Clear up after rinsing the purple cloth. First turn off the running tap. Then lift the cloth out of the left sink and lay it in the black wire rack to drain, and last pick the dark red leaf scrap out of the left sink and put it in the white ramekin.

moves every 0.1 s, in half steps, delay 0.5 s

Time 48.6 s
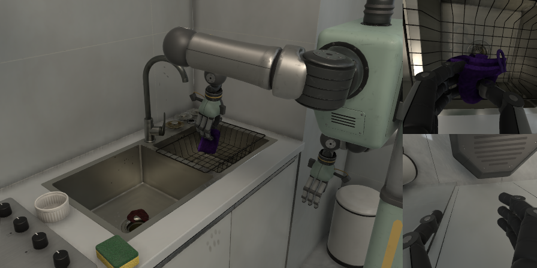C525 R604698535493600505436500423089t500446645i523553647m500553647r477553647e694625536 L506646561493598517564491576017t500513643i523487645m500478646r477482645e488552483

L499558504
L498554502
L498546502
L500526500
L500506498
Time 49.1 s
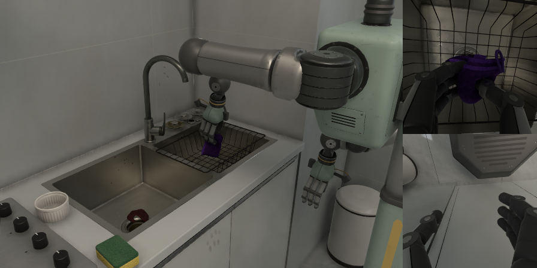C525 R604698535493600505436500423089t500446645i523553647m500553647r477553647e694625536 L509658574493598519564490576017t500513643i523487645m500478646r477482645e496561494

hold
L499500496
hold
Lt500477487i500512495
Lt500485495i500500502m500507500r500497502
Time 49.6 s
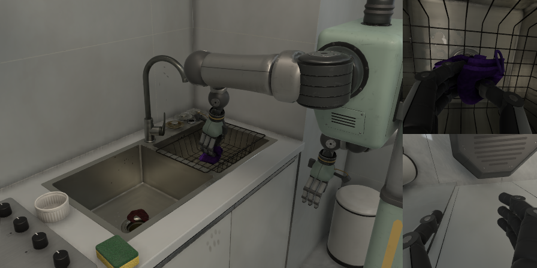C525 R604698535493600505436500423089t500446645i523553647m500553647r477553647e694625536 L509671575493598519564490576017t500513643i523487645m500478646r477483645e498569496

Lt500511507i500470507m500487505r500469507
Lt500544507i500432497m500462504r500440500
Lt500559502i500427488m500454500r500429487
Lt500552497i500439479m500464497
Lt500532494m500478495r500472486
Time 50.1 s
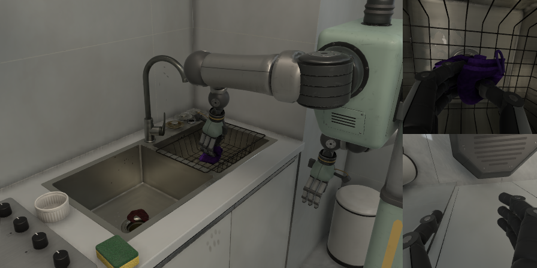C525 R604698535493600505436500423089t500446645i523553647m500553647r477553647e694625536 L509671575493598519564490576017t500513643i523487645m500478646r477483645e498569496

Lt500517495i500483488m500490497r500487491
Lr500490492
Lt500506497i500496496r500492493
Lt500502499i500498498
Lt500501499r500497498
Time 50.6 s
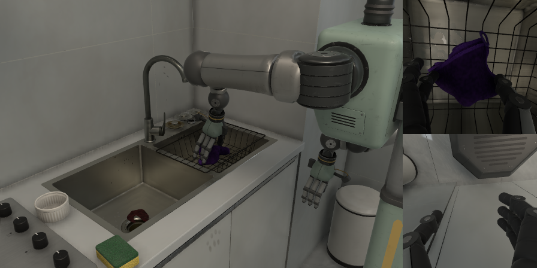C525 R604698535493600505436500423089t500446645i523553647m500553647r477553647e694625536 L509671575493598519564490576105t500559651i523415642m500436650r477415641e498569496

L502488498t500498500m500502500
L501458494t500494500m500506500
L498428488t500491500m500509500
L488412476t500490500m500510500
L471418461498502500500t500490499m500511499
